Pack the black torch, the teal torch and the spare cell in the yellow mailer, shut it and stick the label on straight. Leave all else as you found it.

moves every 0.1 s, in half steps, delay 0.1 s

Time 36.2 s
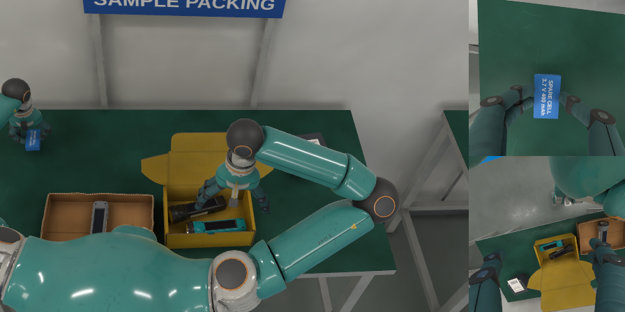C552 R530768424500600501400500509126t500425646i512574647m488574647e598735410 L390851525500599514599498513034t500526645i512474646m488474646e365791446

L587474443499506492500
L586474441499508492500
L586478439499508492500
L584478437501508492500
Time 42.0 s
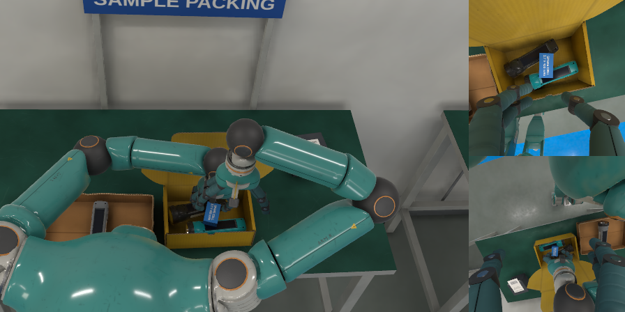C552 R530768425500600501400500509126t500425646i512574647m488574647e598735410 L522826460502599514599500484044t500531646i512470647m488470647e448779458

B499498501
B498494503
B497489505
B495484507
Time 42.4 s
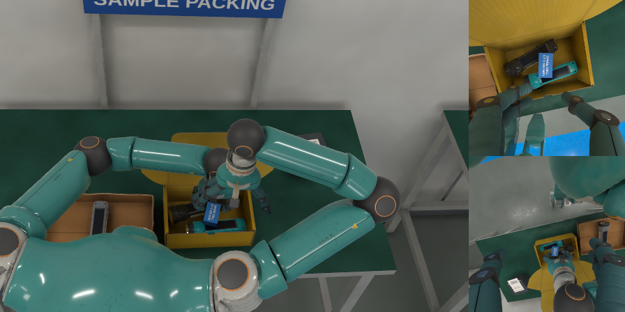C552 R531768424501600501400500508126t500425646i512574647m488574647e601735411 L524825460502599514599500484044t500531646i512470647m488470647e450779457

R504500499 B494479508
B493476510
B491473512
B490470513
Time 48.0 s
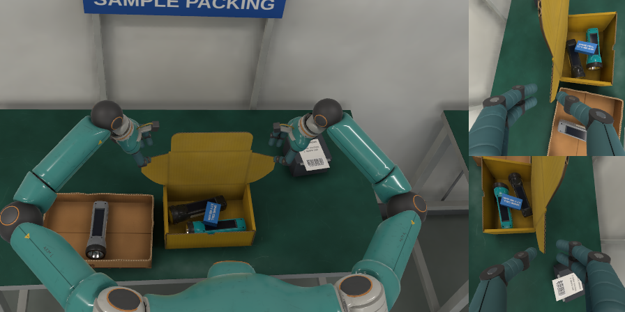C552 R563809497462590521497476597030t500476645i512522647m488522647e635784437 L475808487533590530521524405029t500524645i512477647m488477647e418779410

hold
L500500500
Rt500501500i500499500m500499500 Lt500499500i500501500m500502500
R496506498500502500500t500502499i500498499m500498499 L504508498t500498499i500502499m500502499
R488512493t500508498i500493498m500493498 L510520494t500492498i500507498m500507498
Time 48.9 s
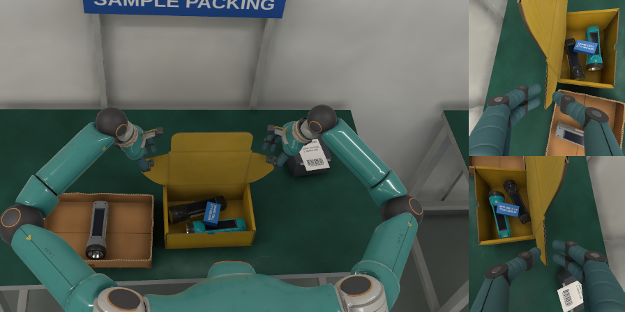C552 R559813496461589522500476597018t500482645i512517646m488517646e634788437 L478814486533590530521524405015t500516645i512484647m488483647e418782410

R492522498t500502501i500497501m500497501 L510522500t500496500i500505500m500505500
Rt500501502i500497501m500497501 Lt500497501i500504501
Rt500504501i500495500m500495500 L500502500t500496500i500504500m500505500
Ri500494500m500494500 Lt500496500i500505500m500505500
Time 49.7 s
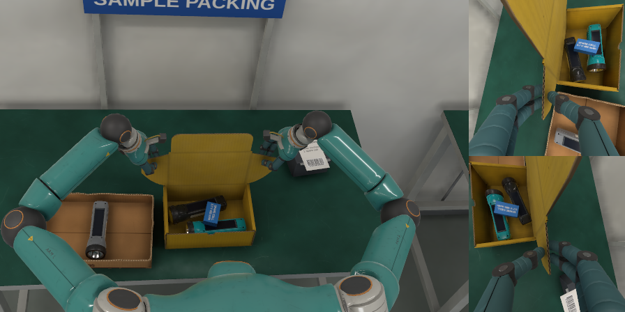C552 R558817496461589522500476597001t500489646i512507647m488508647e634789437 L479818486533590530521524405000t500509646i512491648m488491647e419784410

Rt500512493i500491495m500491495 Lt500488494i500510495m500509495
Rt500517491i500488494m500488494 Lt500484491i500514494m500512494
R498498496496510498500 L502498496496492500500
R498498492488522497500m500488494 L504498490488478501500m500512494
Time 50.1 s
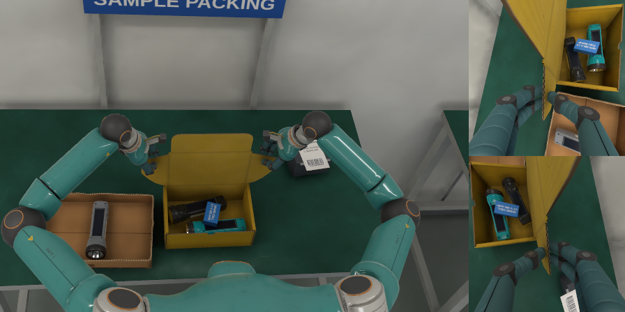C552 R558817496461590522501477597000t500491645i512506646m488507646e634789437 L479818486533590530521523405000t500507645i512492646m488493646e419784410

R497498486482534497500 L507498486482466501500
R495500482478542495500m500487494 L509500484478458499500
R493500482474544497500i500490496 L511500484476456497500
R491500482474546499500 L513500483474454495500
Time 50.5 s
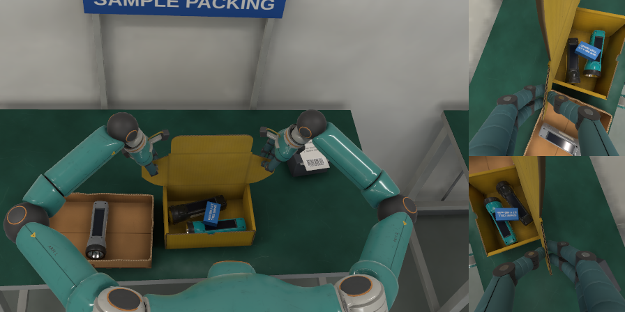C552 R558817493470594518526490596000t500491645i512505645m488507646e630788439 L480818483525594525546511412000t500507644i512494646m488492646e421782413

R487500481474546503500 L517500485474454491500i500510496m500515494e519506515
R485498481474546505500 L519498487477454489500
R485498483476546509500 L521498487479454487500
R483500485477548511500 L521500487479452485500
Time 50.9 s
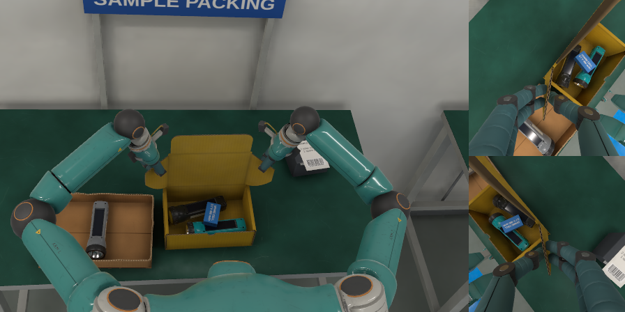C552 R556817489473596510558508581000t500491645i512505645m488507646e627788440 L483817479524596516574493433000t500507644i512493646m488492647e424783415

R483500485477548513500 L523500489479452481500
R481500487477546515500 L520500491481454481500
R481500487479546517500 L520502493485454479500
R480500489481546519500 L522502495487454477500
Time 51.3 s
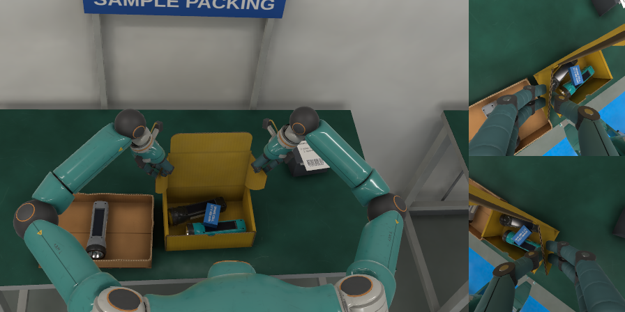C552 R553817486466594506581526553000t500491645i512505645m488507646e627792439 L486817477531594513591475466000t500508645i512493646m488493646e423785414

R480500491485546521500 L522502495487454475500
R480500493487546521500 L522502495489454475500
R480500493487542521500 L522502497493458476500m500512494
R482502493489536520500 L520502497495464478500
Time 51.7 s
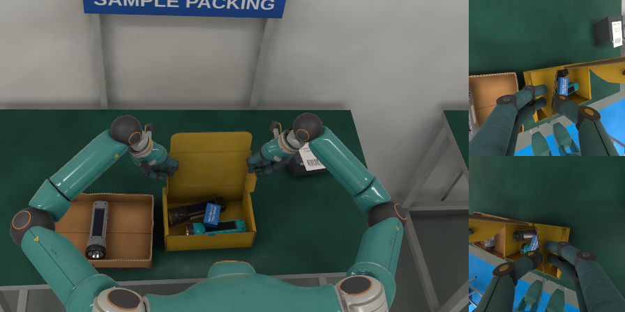C552 R549817485456589510589542519000t500490646i512506645m488506646e629797436 L490817477541589520591458501000t500509645i512493645m488493646e421789411

R486500495493524514500 L516502499497476484500
R490500498498510508500t500518491i500491497 L512502499
hold
L508502498498502496500
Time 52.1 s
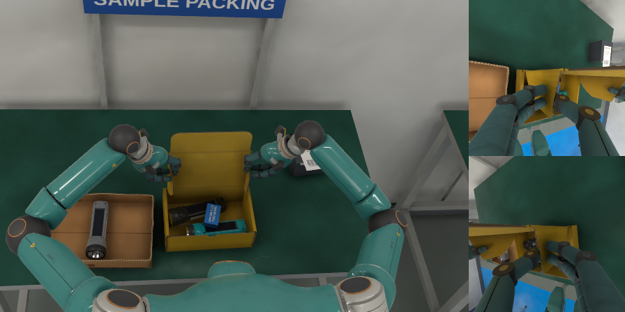C552 R548817485452586515588548503000t500489646i512506645m488507646e629799435 L492817477544586525586452515000t500510646i512493646m488493646e420791409

hold
R494502494498498504500 L508504494502502496500
R495504488 L509508486506502496500t500481491i500510497
R497512476508498506500 L509514474512502497500
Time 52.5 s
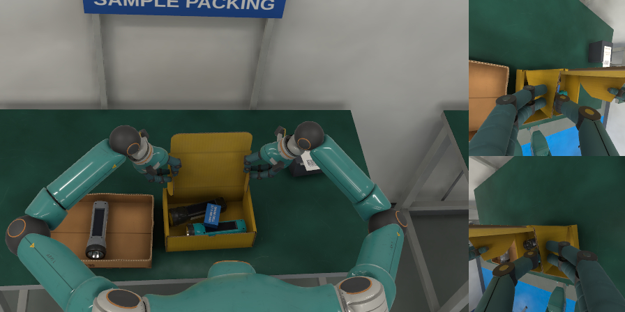C552 R548817484452587515588548503000t500489646i512506645m488507646e630800435 L492818476543586527587452515000t500510646i512493646m488493646e419791408

R500520460524496509500 L512522459520500497500
R502530450532494510500 L512530449528500497500
R502538450534494510500 L510538448532502498500
R500546454534494508500 L510544452532504498500
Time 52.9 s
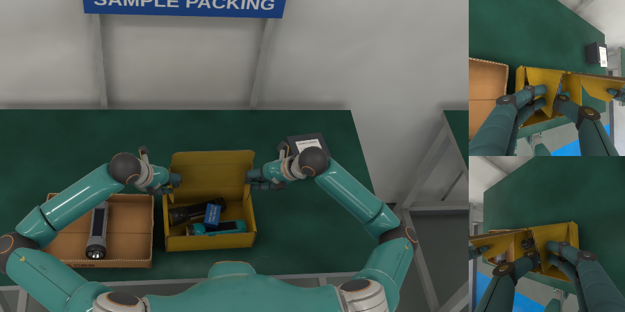C552 R549822475448579533585550516000t500489646i512507645m488507646e639808424 L493822467542579545587451505001t500510646i512492646m488492646e412796397

R500552458534492508500 L508548454534506500500
R502554464534490506500 L506552460534508502500
R501556470534490504500 L506554466534510506500t500481490
R499554478532490502500 L503552474532510506500
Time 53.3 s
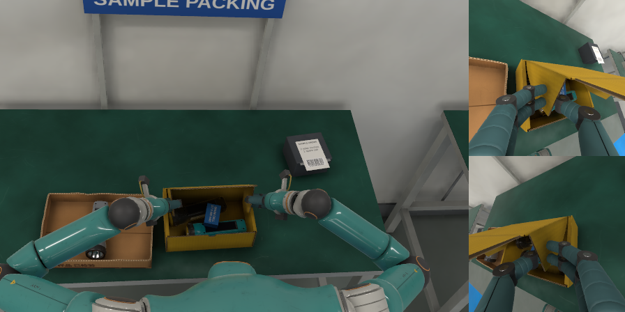C552 R550832467445566550583545532000t500489646i512507645m488506646e647818408 L494832458541567562589456489001t500510646i512492646m488492646e409806382

R499550482528490499500m500488495 L503548480526510505500t500482490i500509497m500512495
R496536490518492499500t500509496i500495499m500495498 L505532488518508505500t500491496i500505499m500506498
R490518496506494500500t500499500i500499500m500501500 L508516496t500501500i500501500m500499500
R488508499t500498500i500501500m500502500 L508506500t500502500i500499500m500498500
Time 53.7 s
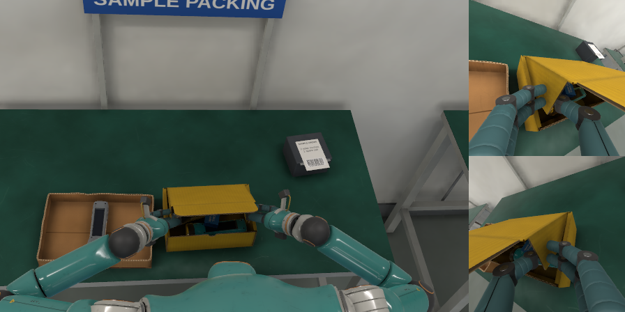C552 R550838464443559557582539541002t500488646i512508646m488506646e648824399 L494839456541559570590462479002t500511646i512491646m488492647e410813374

Rt500497500i500502500m500504500 Lt500503500i500498500m500497500
Rt500497499i500503499m500505500 Lt500503500i500497500m500496500
Rt500492500i500508500m500510501 Lt500508500i500491500m500491500
Rt500492499i500512500m500511500 Lt500509500i500487500m500489500
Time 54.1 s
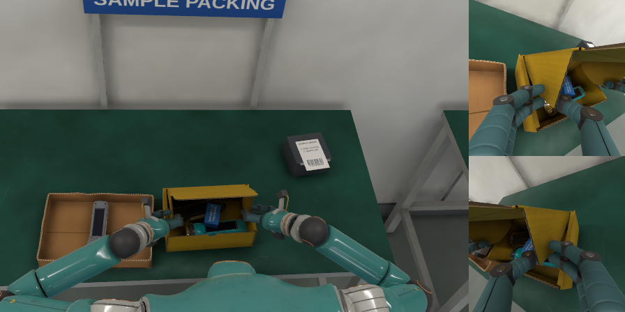C552 R549839464442559556582539542011t500484646i512513646m488511646e648824399 L495839456542559569590461479011t500515646i512487647m488488647e410813374

Ri500513501 Lt500507499i500487499m500491500
Ri500511500m500506500 Li500490499m500495500
Rt500499500i500507500 Li500497500
Li500502501
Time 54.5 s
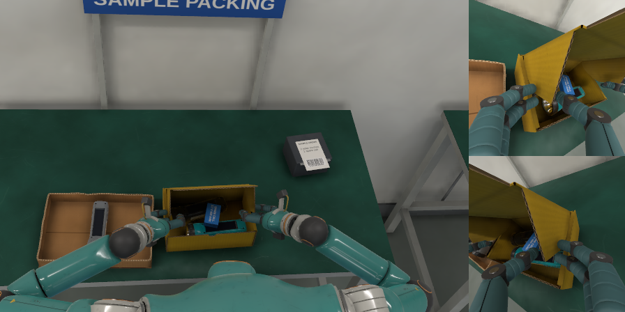C552 R549839464442559556581539542028t500478645i512526646m488520646e648824399 L495839456542559569590461478028t500522646i512474646m488479647e410813374

R500496492i500497500 L500496492i500504501
R503488478i500494500 L503488476i500504500
R505484470502496500500t500490500i500505500m500511500 L504472468498502502500t500510500i500493500m500490500
R507484472502492498500t500481500i500516500m500519500 L500454468496506504500t500514500i500487500m500485500
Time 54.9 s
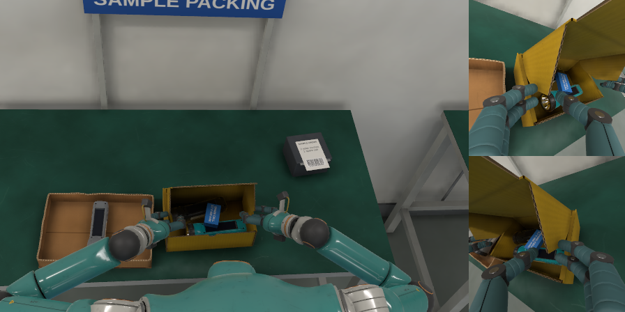C552 R550836460442559556581539544030t500477645i512525646m488522646e649823398 L496836452542560568590462478029t500524646i512477647m488478647e408811373

R509490488502484498500t500474500i500528499m500526500 L493430480492512510500t500513500i500487500m500487500e487460525
R510498510504474496500t500472500i500528500m500528500e537444514 L486408495485518515500i500492500e488442549
R513504525506468496500t500473500i500527500m500529500e539432522 L488392503485526521500e487408565
R515506529506466496500t500472500i500526500m500529500e533428524 L494384510491532524500
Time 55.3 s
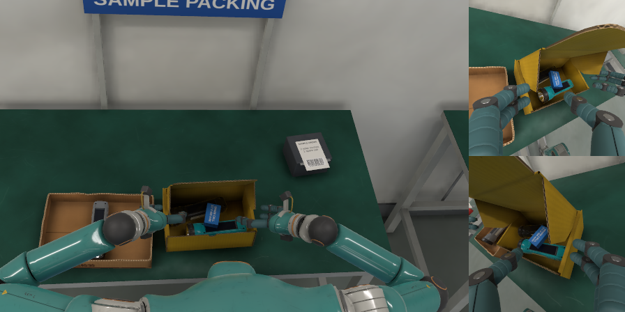C552 R552835461434559547573535559092t500445646i512556647m488553647e657813400 L493816449543570557590469469054t500536645i512465647m488465647e405797382

R515506527506466498500t500482500i500518500e527432525 L505388514499540524500
R517504525504468502500t500489499m500511499e521436523 L519392521509548524500
R519504523502470504500t500496499 L539406532521556525500
R521502523504470506500 L558426549533560522500
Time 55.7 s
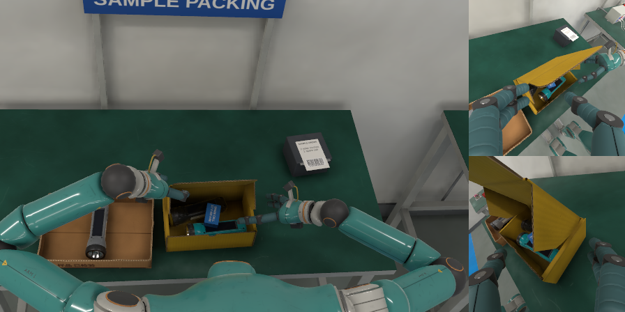C552 R555836466424557531556533576126t500426646i512574647m488574647e661799405 L498793454548575546578489438054t500536645i512465647m488465647e409780398

R521506523504470508500 L573452562539560518500
R521502523505470512500 L583470566543558516500
R517502521507472516500 L591490566545556512500
R515506521511474521500 L595510563546552510500
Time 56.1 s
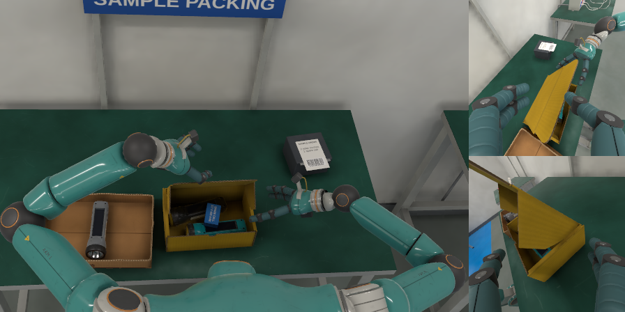C552 R560837471414549516536534587126t500425645i512574647m488574647e659803405 L516785468559568544542521412054t500536645i512465647m488465647e422781414

R513508523513476521500 L591522556542546508500
R511508525515478523500 L580524550538540506500
R509508526519480523500 L556518535528528503500
R507508526521484521500 L525510515
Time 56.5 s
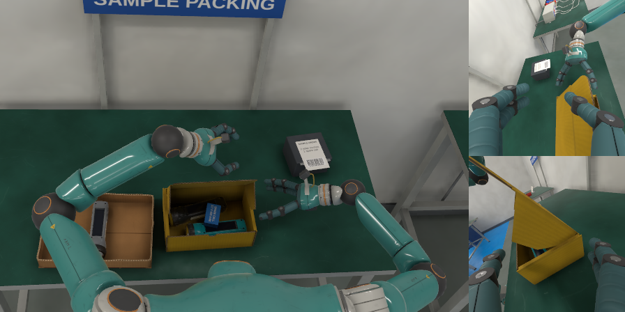C552 R562839476406532504514528595126t500425645i512574647m488574647e651815406 L533790479569560542513546412054t500536645i512465647m488465647e434786422

R503508526523486519500 L504502502502502500500
R499512526525488519500
R497510524525492517500
R495510522523494513500
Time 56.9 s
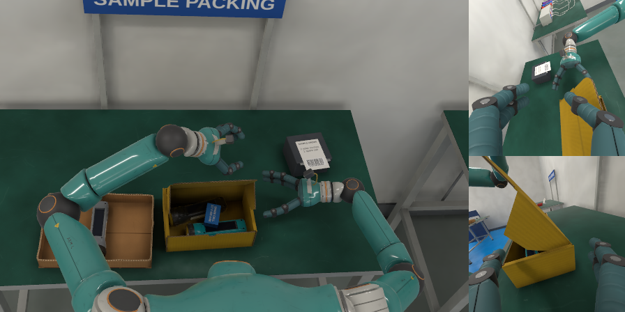C552 R562840481402518500502512599126t500425645i512574647m488574647e641822410 L534790479569559542512547413054t500536645i512465647m488465647e434786422

R497506516518496509500
hold
hold
hold
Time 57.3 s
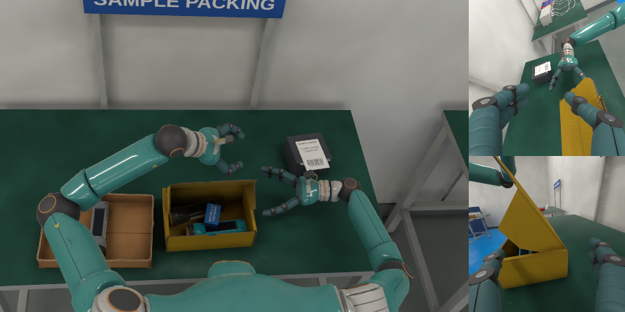C552 R562841483401514499500504600126t500425645i512574647m488574647e638823412 L534790479569559542513547413054t500536645i512465647m488465647e434786422

R500502500
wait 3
R500500502
hold
hold
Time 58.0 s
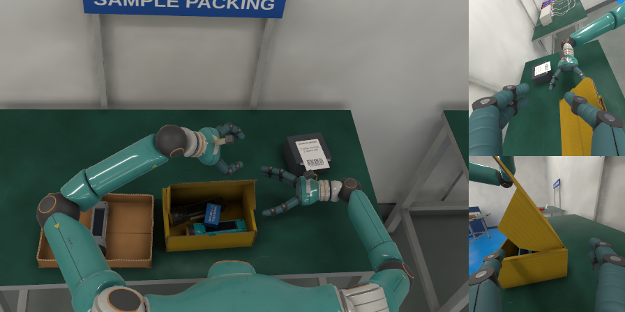C552 R562841484401514499500504600126t500425645i512574647m488574647e638823412 L534790479569559542513547412054t500536645i512465647m488465647e434786422

hold
R486510491e502504496 L500504496
R475520485e498510490 L500506492
R469522482e492516490 L500508490
R469514484e490514492 L503506488
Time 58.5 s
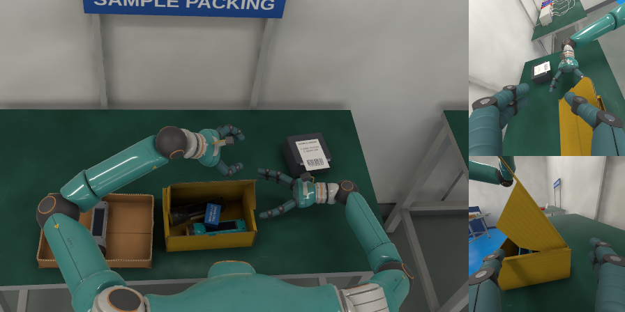C552 R558844481401514499500504600126t500425645i512574647m488574647e637825410 L534791478569559542513547412054t500536645i512465647m488465647e434787421

R469512488e488512495 L503510488
R468510492e488508497 L503510488
R466510492e488508499 L503514482
R468506492e488508499 L503516476
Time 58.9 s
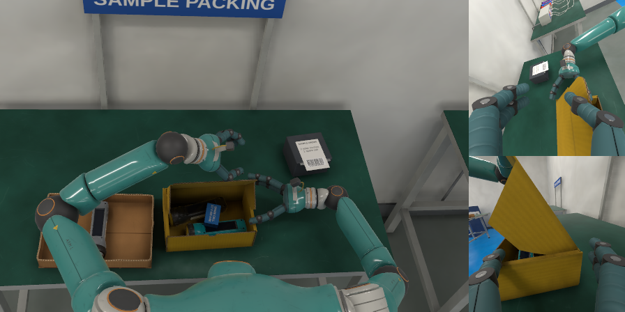C552 R551847479401514499500504600126t500425645i512574647m488574647e634828410 L534793475569559542513547413054t500536645i512465647m488465647e433789420

R480502495e492506500 L504522468
Re498502500 L506528462
L506534458500500500500
L506536458502500500500
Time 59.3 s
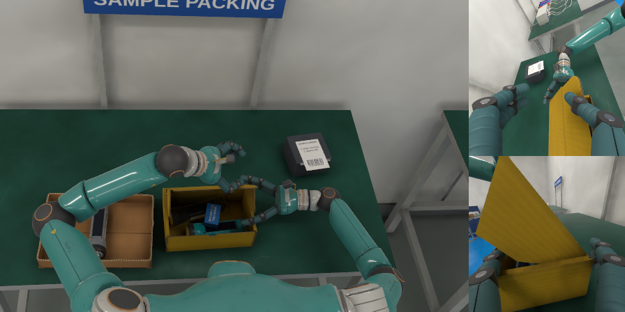C552 R547847478401514499500504600126t500425645i512574647m488574646e633828410 L535798468569559542513547413054t500536645i512465647m488465647e431793418

L506542460506500500500
L504546464508500500500
L503550472510500502500
R500498502500500502500 L503554480512500503500
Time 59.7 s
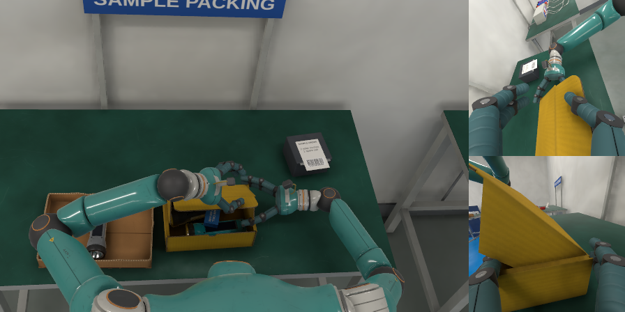C552 R548847478401514499500504600126t500425645i512574647m488574646e633828410 L536807459569557545513551415052t500534645i512465647m488465647e429800413

L502560490512500503500t500504501
Rt500501501 L500562506514500503500t500505501
L497558522512500503500t500506501
Rm500499501 L494548536t500507501
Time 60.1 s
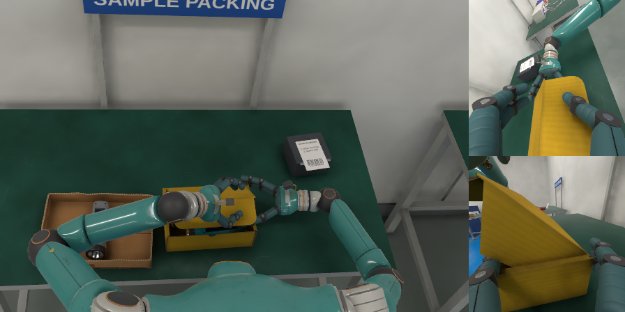C552 R548847478401513499500503600126t500424645i512574647m488575646e633829410 L537819458568554550512559420051t500533645i512465647m488465647e429808408

L494536542
Rt500502501m500498501 L494528540t500506501
L497516526
Rm500497501 Lt500501500
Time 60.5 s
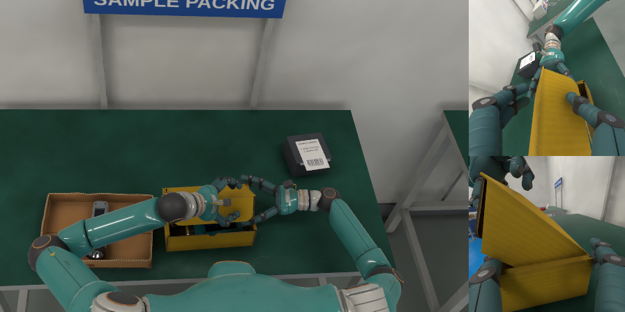C552 R548847478401513499500504600126t500425646i512574647m488575646e633829410 L536825465568554550511559420058t500540646i512465647m488465647e429809408

Lt500499500
Rt500501500m500497501 L498502506
R500502500 Lt500498500
R508502500500490498500 Lt500497500
R516502503500478500500m500497501
